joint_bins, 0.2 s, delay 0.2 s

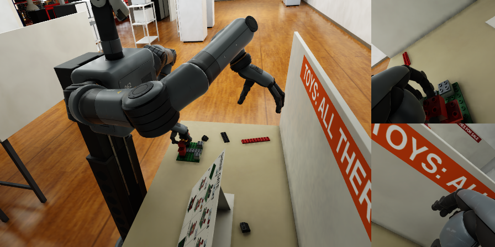R joints 94 42 -63 95 -113 91 -109, 537 50 1238, 0 0 -100, 100 0 0, 96, tips 17 -13 122, 29 106 123, 6 107 125, -18 107 121. L joints -26 77 -77 134 -52 -72 127, 150 227 851, 1 -2 -100, -93 -36 0, 14, tips 17 -25 108, 26 -67 109, 6 -45 63, -14 -43 56. Torso joints 766. Base. Camera 590 -631 1606, -36 76 -55, 92 37 -9

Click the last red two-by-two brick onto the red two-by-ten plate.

128 128 128 128 128 128 128 255 128 128 128 128 128 128 128 128 128 128 128 128 128 125 128 123 128 129 130 0 128 128 128 128 128 128 128 128 128 128 128 128 128 128 128 128
